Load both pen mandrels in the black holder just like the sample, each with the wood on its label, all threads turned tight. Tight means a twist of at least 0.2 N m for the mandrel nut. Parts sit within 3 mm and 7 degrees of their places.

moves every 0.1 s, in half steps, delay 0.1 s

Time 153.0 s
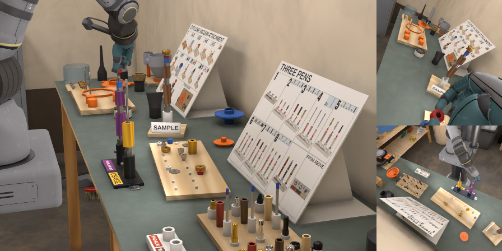C517 R460584637477597510530497595005t514525591i516549592m506536558e436507542

R501526498
R501534498
R503530500
R501520498
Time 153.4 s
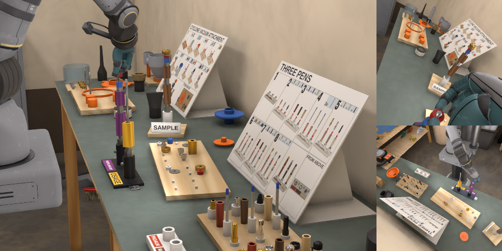C517 R460587637477597510530497595005t514525591i516549592m506536558e438508542

hold
R501502498
hold
hold
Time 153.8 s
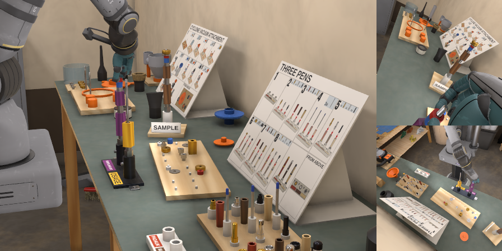C517 R460590637477597510530497595005t514525591i516549592m506536558e439509543

Ri500499499
Rt500501500i500499500
Rt500499500i500501500
Rt500498500i500502500
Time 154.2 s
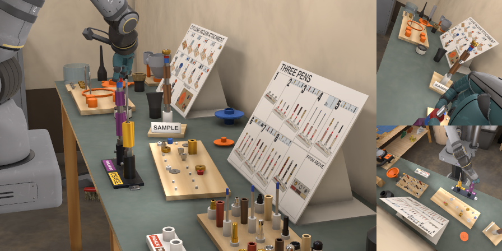C517 R460590637477597510530497595005t514525591i516550592m506536558e439509543

Rt500497500i500503500
Rt500496500i500503499
Rt499492501i499510499m500500502
Rt499490501i498513499m500500503
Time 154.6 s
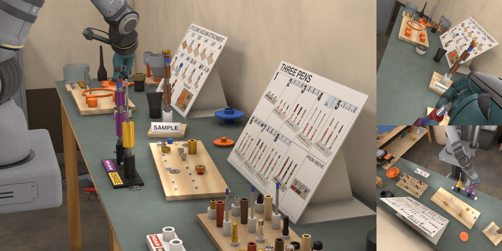C517 R461590637477597510530497595011t514521591i516553592m506536558e439509543

Rt499493501i498510500
Rt500498499m500500502
Rt500500499
hold
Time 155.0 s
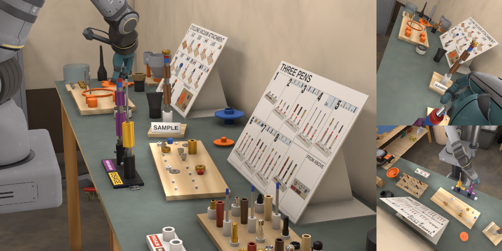C517 R460590637477597510530497595024t513514591i513564592m506536562e439509543

Rm500500501
R501498498
R501482498
R501458498
R509438504500504500500
R526434511498512499500
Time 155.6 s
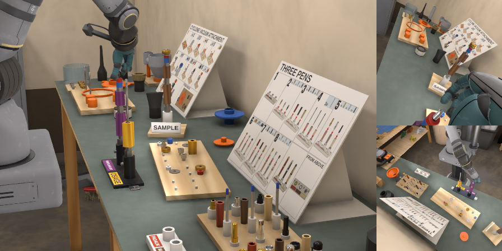C517 R461585637477597510530497595024t513514591i513564592m506536562e436507542

R541454519497522498500
R547482521492534497500
R545504522492542497500
R545516522492546494500
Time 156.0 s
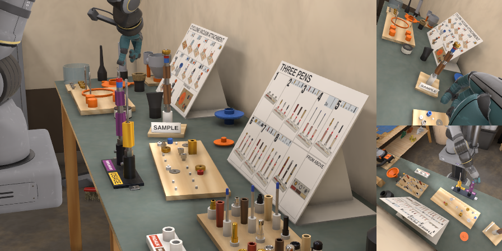C517 R467580641480597510545500589024t513514591i513564592m506536562e433506547

R545518522492548494500
R544520521493548493500
R544522521492548494500
R544522521492548494500
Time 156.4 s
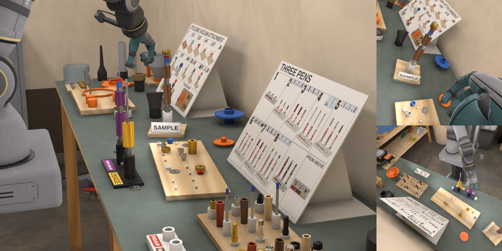C517 R474583644485598510565502576024t513514591i513564592m506536562e431506553

R547524521492548494500
R547522521490550493500
R545524520490550493500
R544524521490548493500
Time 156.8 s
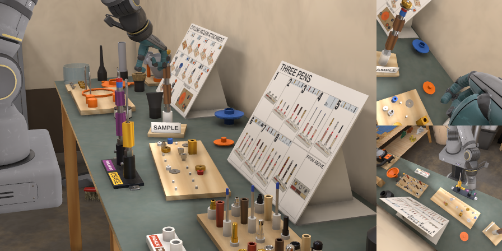C517 R481586648490599509583504555024t513514591i513564592m506536562e431509562

R544524521492548494500
R547524521492548494500
R547522521492548494500
R545524520490548493500
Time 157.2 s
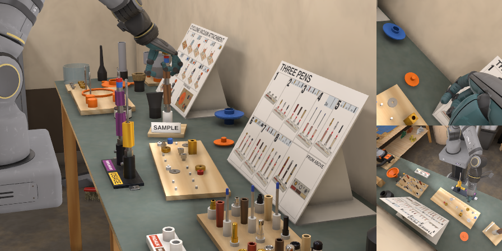C517 R489590652495600506595503530024t513514591i513564592m506536562e432514572

R544522521492548494500
R542522520492546494500
R533516516493536495500
R519510508
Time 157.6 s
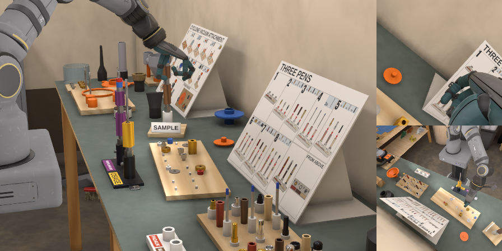C517 R497595656499600501600501500024t513514591i513564592m506536562e435527585

hold
R502500497501502498500
R501500498
hold
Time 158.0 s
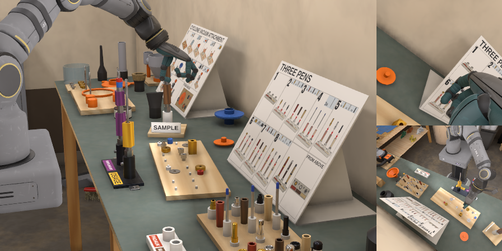C517 R498595656500600500600500497024t513514591i513564592m506536562e435529587

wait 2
R501498496
B500501500
R502498494 B500502500
R503500495 B500503500
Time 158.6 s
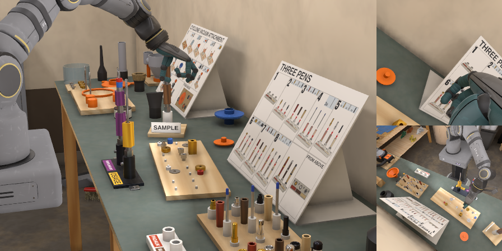C517 R498595656500600500600500497024t513514591i513564592m506536562e435529587

R503500492 B500503500
R504498491 B500503500
R505498489 B499503500
R505498489 B499504500
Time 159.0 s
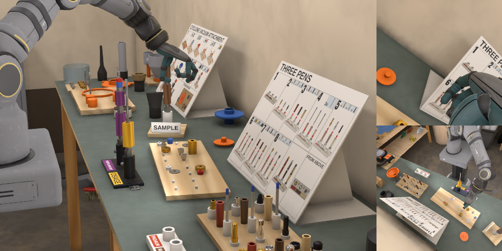C517 R498595656500600500600500497024t513514591i513564592m506536562e434528587

R504498488 B500505500
R504498488 B500505500
R506500487 B500505500
R506498485 B499506500
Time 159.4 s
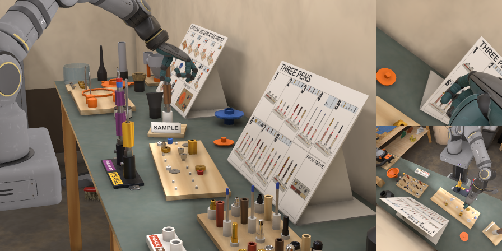C517 R498595656500600500600500497024t513514591i513564592m506536562e434527588

R507498483 B499507500
R507498483 B499507500
R508498481 B500507500
R508500479 B500507500
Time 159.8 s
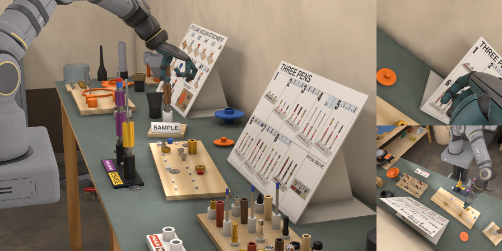C517 R498595656500600500600500497024t513514591i513564592m506536562e433526589

R508500479 B499508500
R508498479 B499509500
R508498479 B499509500
R509500477 B499509500
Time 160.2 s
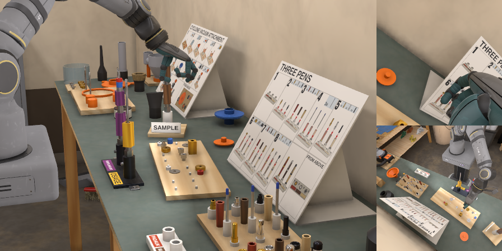C517 R498595656500600501600500497024t513514591i513564592m506536562e432524591

R510498475 B499510500
R509498474 B499511500
R510498475 B499511500
R511500474 B499511500
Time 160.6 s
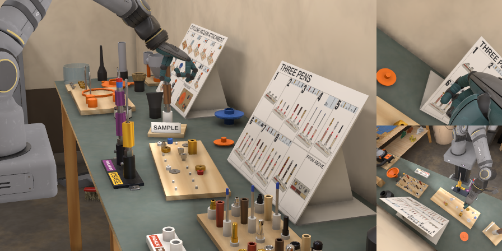C517 R498595657500600501600500497024t513514591i513564592m506536562e430522592

R510498473 B499511500
R511500471 B499512500
R511498471 B499512501
R512498469 B499513501
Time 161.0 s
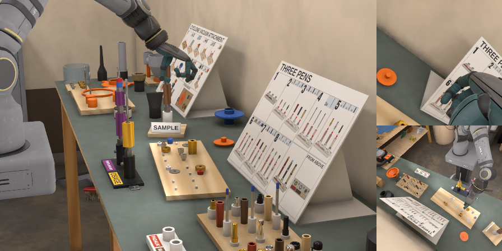C517 R497595657500600500600500497024t513514591i513564592m506536562e428520595

R512498469 B499513500
R513500468 B499513500
R513498468 B499513500
R514500466 B499514500
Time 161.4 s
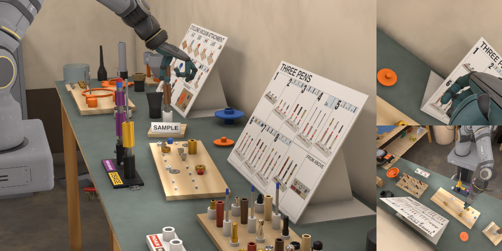C517 R497595657500600500600500497024t513514591i513564592m506536562e427518597

R513498465 B499515500
R511500466 B499515500
R513500465 B498515500
R514500463 B498515500
